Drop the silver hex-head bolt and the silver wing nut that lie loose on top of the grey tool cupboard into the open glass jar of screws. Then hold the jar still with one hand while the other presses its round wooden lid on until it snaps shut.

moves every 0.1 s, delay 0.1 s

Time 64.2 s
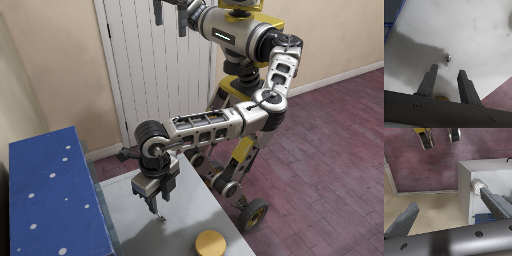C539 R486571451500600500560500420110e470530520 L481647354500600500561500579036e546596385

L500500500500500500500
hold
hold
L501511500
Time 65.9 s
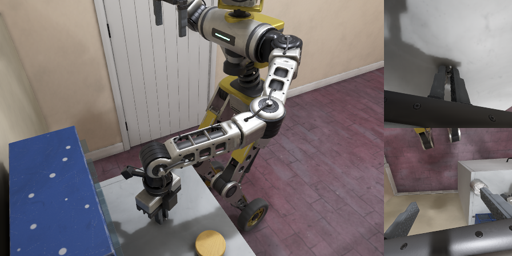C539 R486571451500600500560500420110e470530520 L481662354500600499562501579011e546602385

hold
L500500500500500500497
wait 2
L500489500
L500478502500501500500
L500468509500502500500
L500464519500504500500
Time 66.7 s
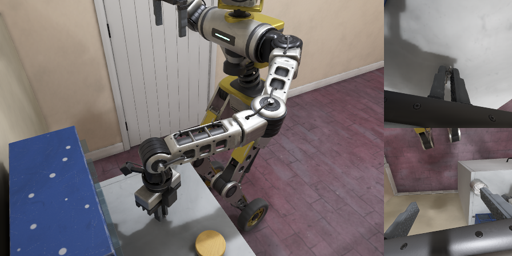C539 R486571451500600500560500420110e470530520 L481657354500600499562501578011e547600385

L499467531500504500500e511487495
L500473541501503499500e510489496
L500477546501503499500e507492497
L500479548501503500500
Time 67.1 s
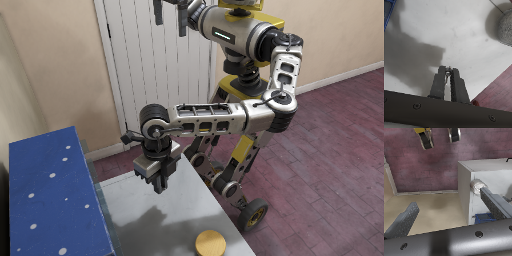C539 R486571450500600500560500420110e470529520 L481644365500600499566501575011e551595383

L499479548501503500500
L499480547500503500500
L499483547501503500500
L499487543501503499500
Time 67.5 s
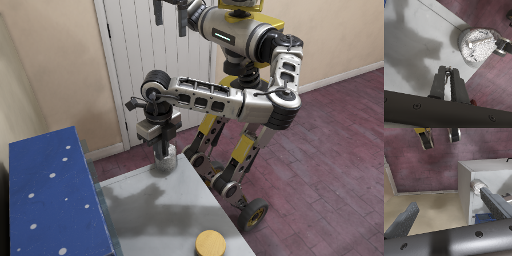C539 R486571451500600500560500420110e470530520 L481634388500600499570501572011e551593382

L500497531501503499500
L500505519501503500500
L500506509
hold
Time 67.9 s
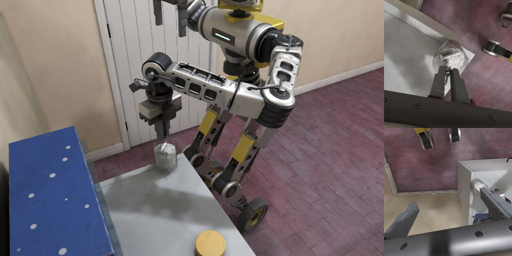C539 R486571451500600500560500420110e470530520 L481632402500600500573500568011e548593383

hold
hold
L503505497
L506510495499500500500
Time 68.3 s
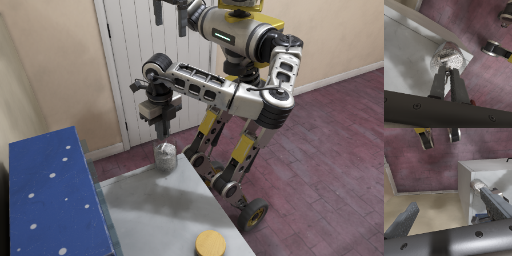C539 R486571451500600500560500420110e470530520 L480632403500600501573500568011e548593383

L506515495
L504517497e507504498
L502515498
L500512499500500500508
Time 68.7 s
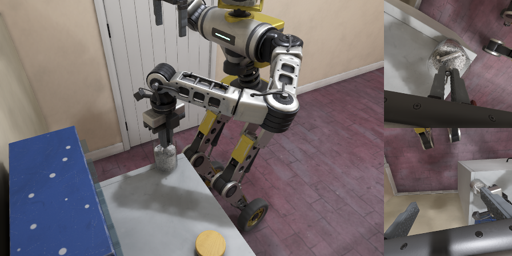C539 R486571451500600500560500420110e470530520 L483638401500600500573500568011e551595382

L500507500
hold
hold
L500500500
hold
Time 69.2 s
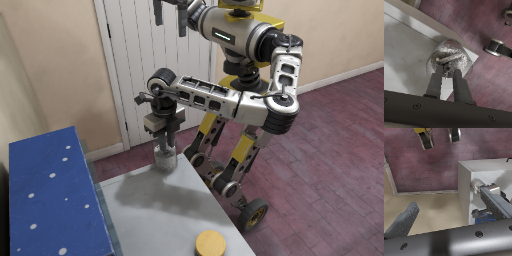C539 R486571451500600500560500420110e470530520 L483642401500600500573500568019e552597382

hold
R499506497500502497489 L500490500
R498514493500505494500 L501480498
R496522489501508491500 L505480488501499501500
R495527486501510488500 L511485476501498502500
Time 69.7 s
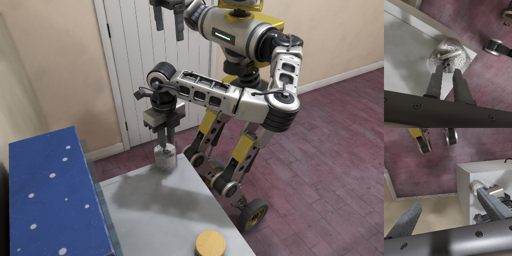C539 R485575449506600500555496417099e468531519 L483636400500600500573500568019e552595382

R495530483500512486500 L515496465502497502500
R494531483500512486500e483519492 L518505458503496503540
R494531484500512486500e484520492 L520509455503496503540
R494531483500512486500e484522492 L520509455502496503540
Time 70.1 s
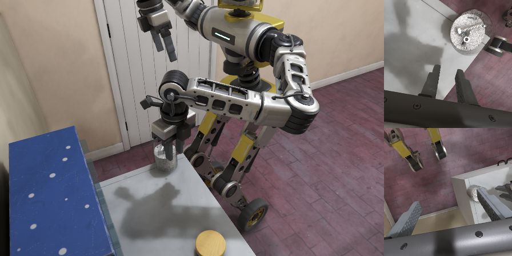C539 R483588441526596498538487408099e461539515 L490635384496600503570500572043e562594380

R493531483500512486500 L519510456502496503540
R493531483500512486500 L519510456502496503531
R494530483500512487500 L520509455502496503500
R494530483501512487500 L519509455502496503500e513499500
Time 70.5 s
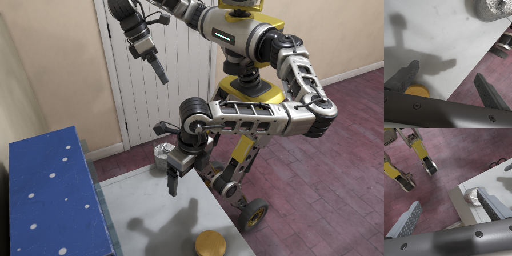C539 R480602434546589492517482403099e454550511 L499640364491599507565501576099e572596379

R493529483500511486500 L519509456503496503500e507499500
R493530482500511486500 L519509456503497503500e501501500
R493530482500512486500 L518509458502497503500e497501500
R493530482500512486500 L517508462501496502500
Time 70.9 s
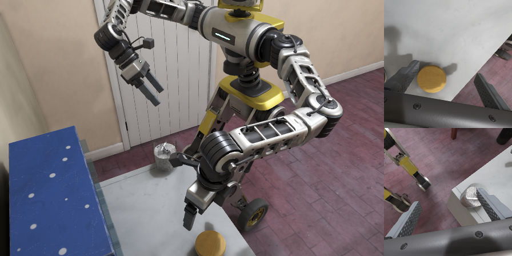C539 R477615426561577483496481402099e448563508 L507643344486598511561500579099e575596379

R492529482500512486500 L513506471501497502500
R492530482501512486500 L508504481
R492532481501512487500 L504503490500499500500
R492534481500512487500
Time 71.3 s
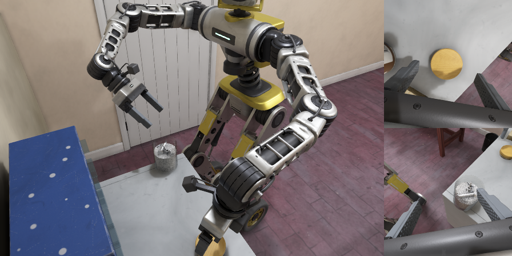C539 R474629418572563471475486404099e445578504 L512646333483598512558500581099e572596379

R493534483500512486500 L500500500500500500500
R494532486500512486500
R496528490500512487500e502530499
R497524493500511488500e502525501
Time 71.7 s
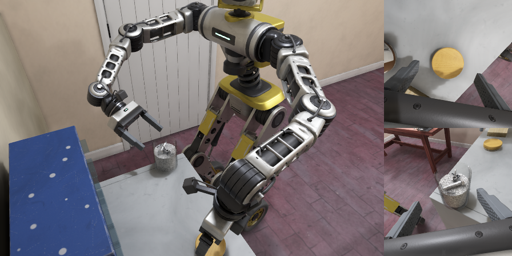C539 R471643411577547458455493411099e446596501 L512646333483598512558500581099e571596379

R498518496500508491500
R499512498500505494500
R500506499500503497500
hold
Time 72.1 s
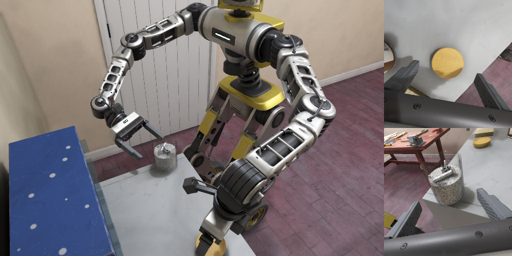C539 R470651410578538450446500416099e447604502 L512646333483598512558500581099e571597379

hold
hold
R507504495 L498510501
R515508490 L496520503
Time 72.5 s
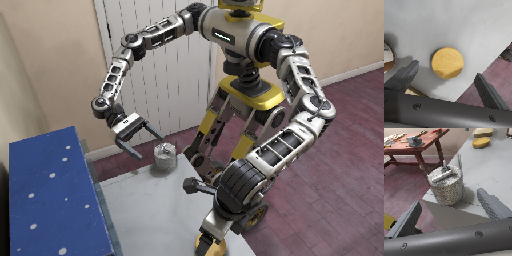C539 R470650410578537449445500416099e447605502 L512646333483598512558500581099e571597379

R522509486 L496526503
R523507485 L496525503500499500500
R522504485 L497519503
R520502487 L498512502
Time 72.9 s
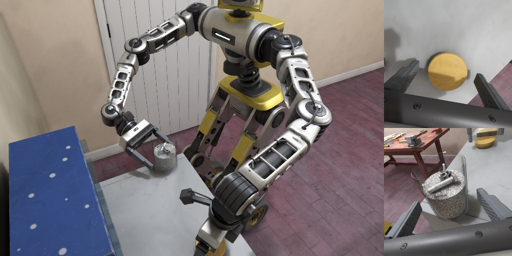C539 R479654404578537449445500416099e451607498 L511656334483598512558500582099e570601379

R515500491 L499505501
R509500494 L500502500
R504500497
hold
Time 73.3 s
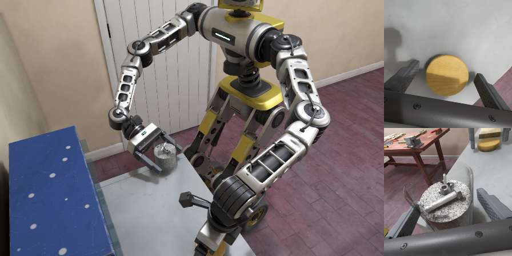C539 R485654400578537449445500416099e454608494 L510659335483598512557500582099e570602380

hold
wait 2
R500500500500500500460 L500499500500500500460
R500500500500500500460 L500499500500500500460
R500500500500500500460 L500500500500500500460
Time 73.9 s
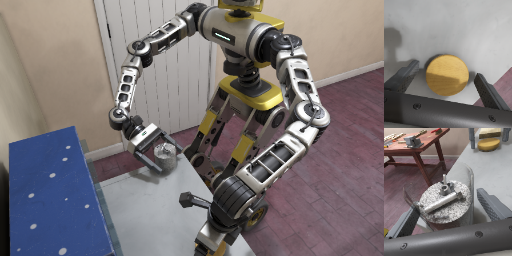C539 R486654400578538449445500416090e454608494 L510659335483598512557500582087e570602380

R500500500500500500490 L500500500500500500490
R500500500500500500490 L500500500500500500490
R500500500500500500490 L500500500500500500490
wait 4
L499490502
L497480507
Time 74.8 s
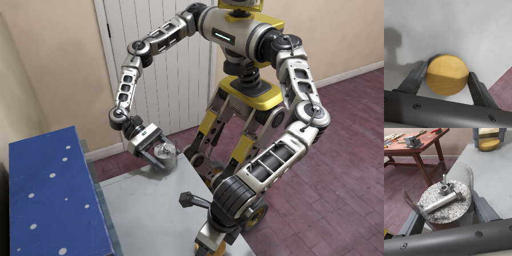C539 R485654399577538449445500416072e454608494 L510659335483598512557500582071e570602380

L491477520e511490498
L485478534e514492499
L482479542e511493499
L481479544
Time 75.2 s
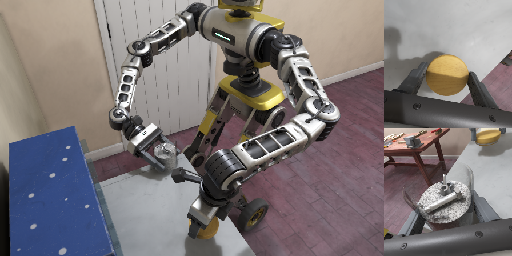C539 R485654399577538449445500416072e454608494 L505649346483598511557500582071e574599379

L481479544
L481479544
L480479544
L480478544
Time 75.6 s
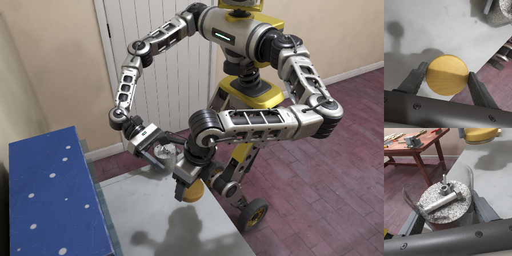C539 R485654399578538449445500416072e455608494 L497640365483598511557500582071e575597379

L481479544
L481479544
L480480544e480490501
L480482544e478490502
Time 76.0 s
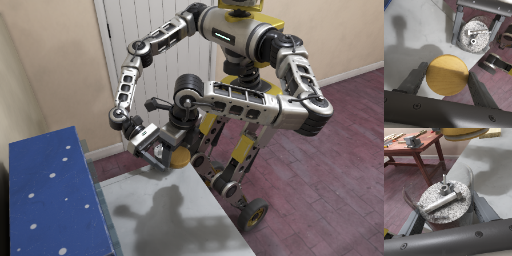C539 R485654399578538449445500416072e455608494 L490632382483598511557500582071e569595379

L481490543e475498504
L483499539e479502504
L489510525
L495516511
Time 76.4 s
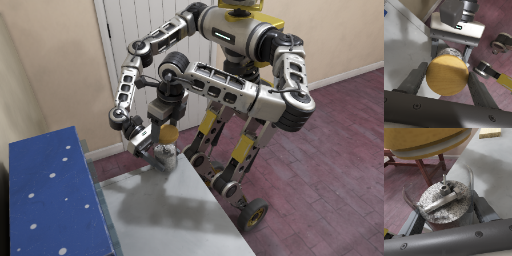C539 R485654399578538449445500416072e455608494 L481627401483598511557500582071e559593380

L499511503
hold
hold
L499505499500500501500
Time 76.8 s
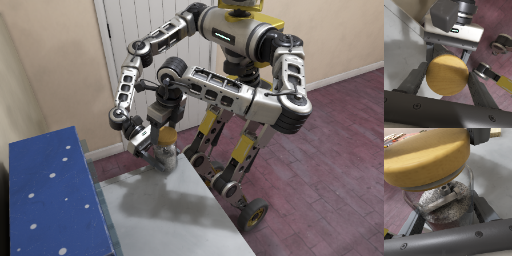C539 R485654399578538449445500416072e455608494 L480631404483598512557500582071e558595381

L498510499501500502500
L499510500
L500509500
L500510500
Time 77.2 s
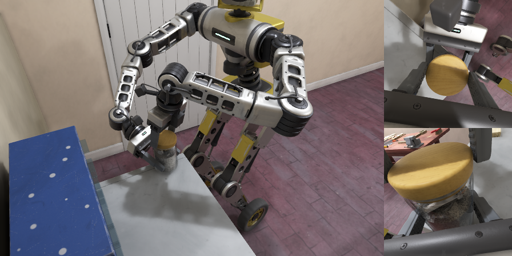C539 R485654399578538449445500416072e455608494 L480635403481597513557500582071e559597381

L499510500
L499511500
L499514500
L499514500
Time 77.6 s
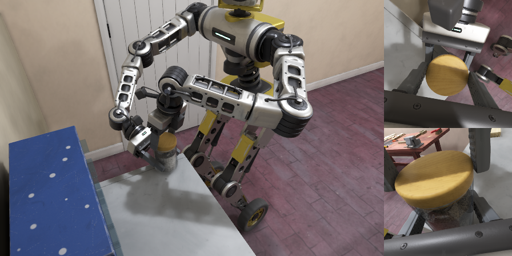C539 R485654399577537449445500416072e455608494 L480637404481597513557501582071e559598381

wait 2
L500507500
L500500499
L500499499
L500498499
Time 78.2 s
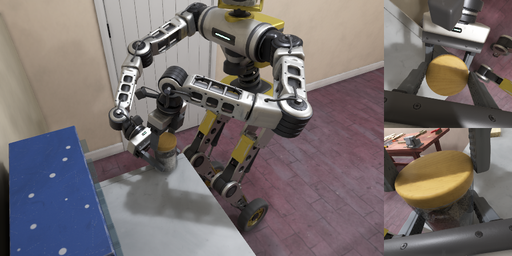C539 R485654399577538449445500416072e454608494 L480637404481597513557500582071e559598381

hold
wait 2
R500500500500500500527 L500498499500500500528
hold
L500499500
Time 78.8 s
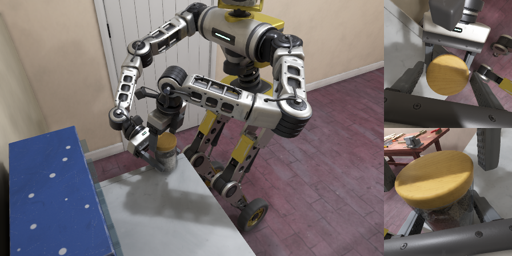C539 R485654399577538449445500416090e454608494 L480636403482598513557500582098e559598381

hold
R497499503 L501495500
R490498507 L502484499
R482497512 L502472498
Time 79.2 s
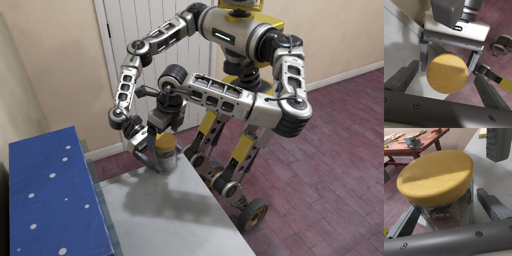C539 R484654400577538449445500416099e454608495 L480635403482597513557500582099e559597381

R475496516 L503463498
R471496518 L504463498e499481499
R471496518e490494512 L503471499
R476496516 L502482499
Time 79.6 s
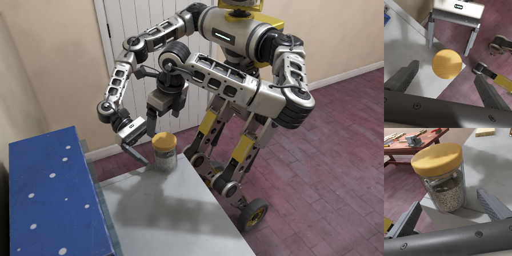C539 R473652407577538449445500416099e449607500 L481620402481597513557500582099e558591380

R482497512
R489498507 L500499500
hold
hold
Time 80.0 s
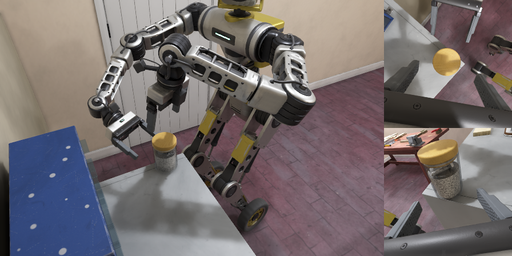C539 R466651412577538449445500416099e447605504 L481617402482597513557500582099e558588380

hold
hold
hold
hold
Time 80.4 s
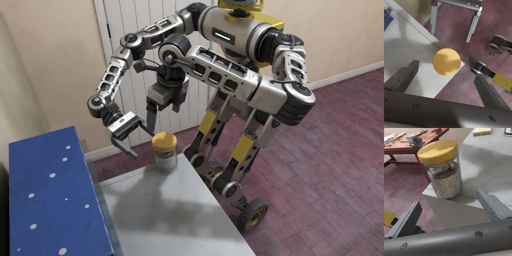C539 R466651412577538449445500416099e447605504 L481617402482597513557500582099e558588380

hold
hold
hold
hold
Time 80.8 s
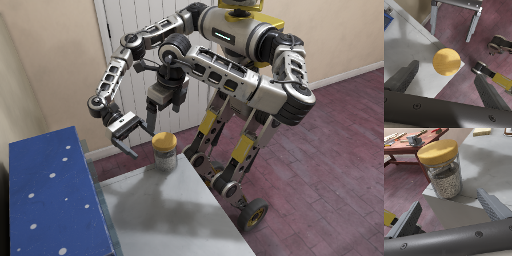C539 R466651412577538449445500416099e447605504 L481617402482597513557500582099e558588380

done
